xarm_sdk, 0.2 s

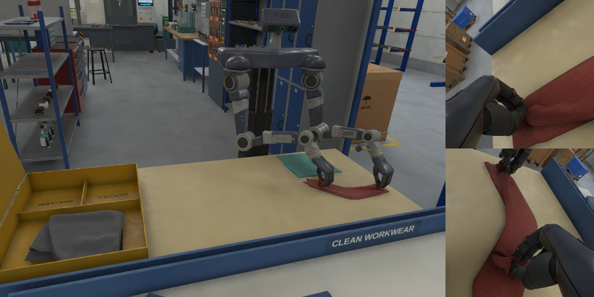R 419 148 28, 0 0 -100, 76 65 0, 2, tips 17 42 122, 21 59 125, 4 59 125, -12 54 121, -28 56 109. L 502 397 27, 0 0 -100, -99 -15 0, 0, tips 16 -54 119, 22 -60 127, 4 -56 126, -12 -50 122, -28 -52 109. Base. Camera 1589 -740 809, -87 28 -41, 28 96 4
right.set_servo_cartesian([418.9, 147.7, 27.9, 179.9, 0.0, 130.3])
right.set_gripper_position(21)
right.move_thumb(17.2, 41.9, 122.4)
right.move_index(21.4, 59.5, 125.2)
right.move_middle(4.1, 59.1, 124.6)
right.move_ring(-12.4, 54.4, 121.5)
right.move_little(-27.8, 56.3, 109.2)
left.set_servo_cartesian([502.1, 397.4, 27.5, 179.8, 0.0, -81.5])
left.set_gripper_position(0)
left.move_thumb(16.3, -54.3, 118.6)
left.move_index(21.8, -59.6, 126.5)
left.move_middle(4.2, -56.0, 125.5)
left.move_ring(-12.1, -49.8, 121.8)
left.move_little(-27.6, -51.7, 109.3)
base.move(0.0, 0.0, 0.0)

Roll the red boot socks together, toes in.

right.set_servo_cartesian([418.3, 147.1, 25.3, 179.9, 0.0, 130.3])
right.set_gripper_position(0)
right.move_thumb(16.9, 55.8, 116.4)
right.move_index(20.4, 49.1, 121.6)
right.move_middle(4.5, 55.5, 123.2)
right.move_ring(-12.4, 55.2, 121.5)
right.move_little(-27.7, 56.7, 109.2)
left.set_servo_cartesian([500.8, 397.8, 25.2, 179.9, 0.1, -81.4])
left.move_thumb(20.2, -75.7, 105.4)
left.move_index(19.5, -34.1, 115.0)
left.move_middle(5.0, -44.7, 119.8)
left.move_ring(-12.1, -49.7, 121.8)
left.move_little(-27.5, -52.2, 109.4)
